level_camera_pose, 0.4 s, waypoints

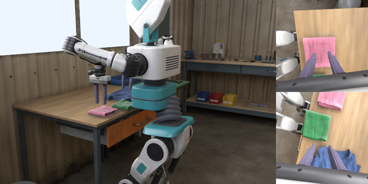R -80 380 1874, -10 98 -15, -90 -2 44, 46. L -231 428 1640, 0 100 0, -90 0 43, 43. Base. Camera 1303, 0 22 98, 100 0 0
R480595718490598485410498544046 L442607660500600500410500543043 B500500500

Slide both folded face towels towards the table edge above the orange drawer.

R475609696500600500415500552030 L442611662500600500414500551043
